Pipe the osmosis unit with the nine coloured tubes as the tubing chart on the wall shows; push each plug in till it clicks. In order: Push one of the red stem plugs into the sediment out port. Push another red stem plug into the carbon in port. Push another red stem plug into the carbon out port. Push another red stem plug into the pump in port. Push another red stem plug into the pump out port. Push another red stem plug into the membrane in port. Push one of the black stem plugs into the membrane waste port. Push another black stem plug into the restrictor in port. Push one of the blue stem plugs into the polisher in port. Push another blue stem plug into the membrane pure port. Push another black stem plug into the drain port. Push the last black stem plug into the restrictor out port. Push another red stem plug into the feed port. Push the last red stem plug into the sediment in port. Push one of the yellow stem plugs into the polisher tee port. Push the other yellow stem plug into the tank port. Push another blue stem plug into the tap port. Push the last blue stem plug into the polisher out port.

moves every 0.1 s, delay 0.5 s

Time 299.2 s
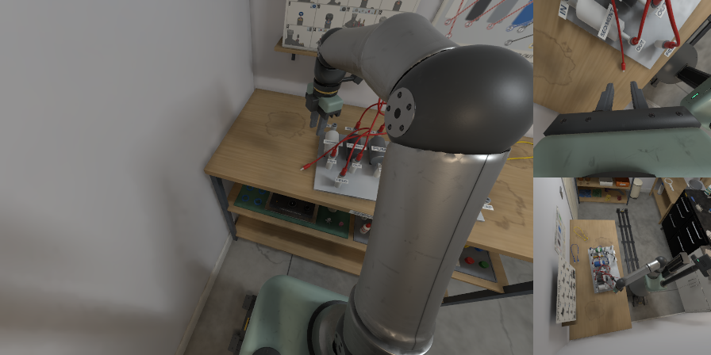C553 R541609377497600498537499407030e543525291

R498517499500501501500
R498508499
hold
hold
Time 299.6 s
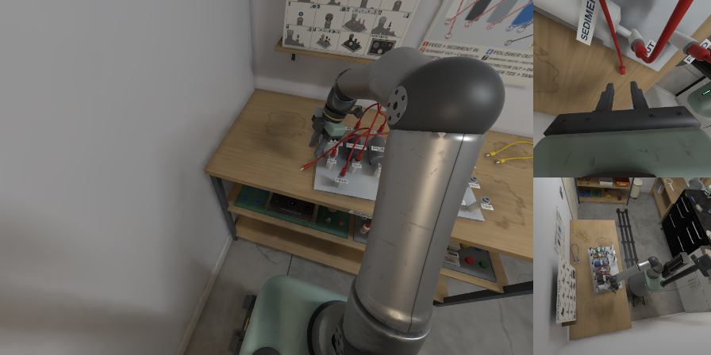C553 R542630376475596491533500405030e550532301

hold
R498508499
R496516497
R494519497
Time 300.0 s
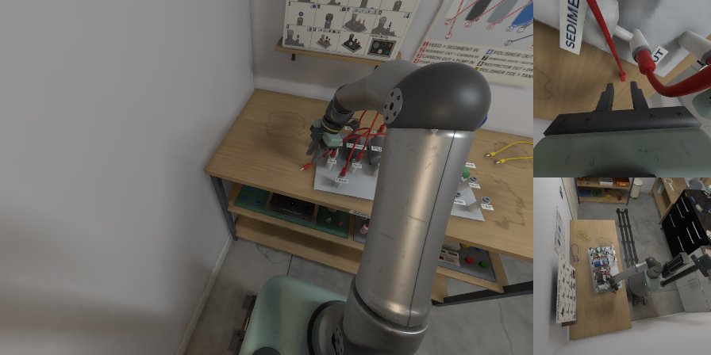C553 R542638376472595490531500405030e552535304

R494518498
R496516499
R497512499
R498506499
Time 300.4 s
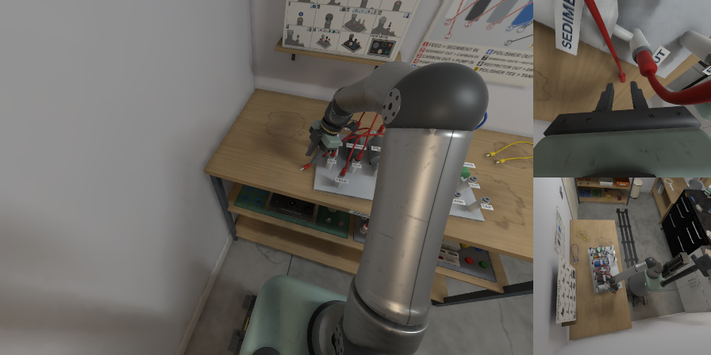C553 R541640375472595490531500405030e551535305

hold
hold
R501500500500499500470
hold
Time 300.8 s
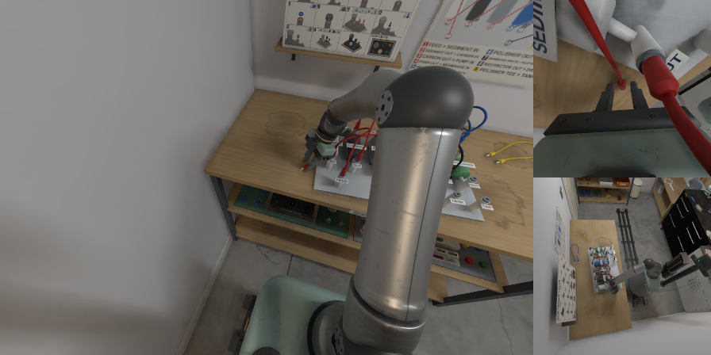C553 R539647374472595490531500405030e551537307

R500500500500500500500
hold
hold
hold
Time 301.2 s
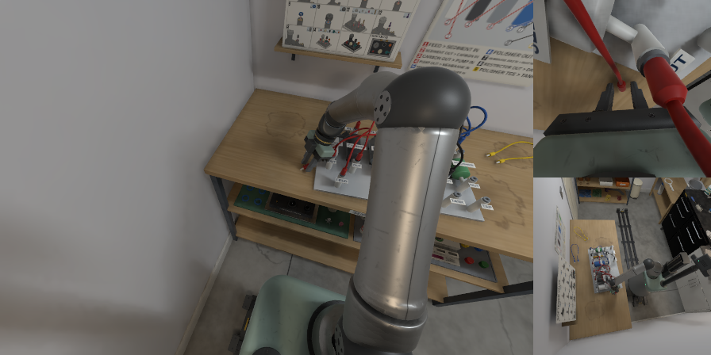C553 R538648374472595490532500405030e551538308

R501486501
R503472501
R504459500501501499500
R504451500501502498500
R506446496501504494500
R509445495502507488500
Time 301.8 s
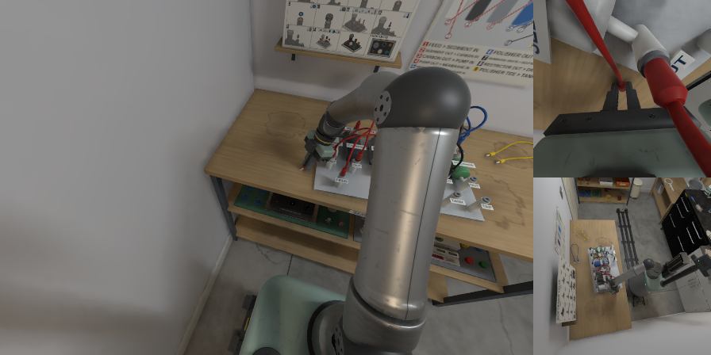C553 R538648374472595490532500405013e551538308

R512446498504509483500
R515451504505509479500
R519465519504507476500
R522481535504504474500
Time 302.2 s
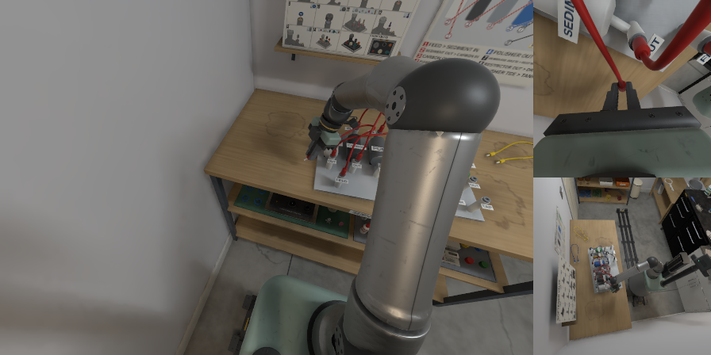C553 R540632374473596492531501405013e550531300

R523497547504502473500
R524505552504501473500
R526509554504500473500
R528509551504499473500
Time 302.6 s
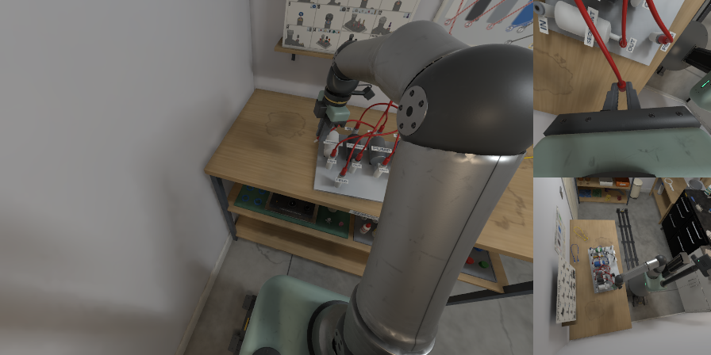C553 R545608374496600499519500402013e544524288

R527511545504499475500
R525516538504500478500
R519523526503500484500
R511528515501499491500
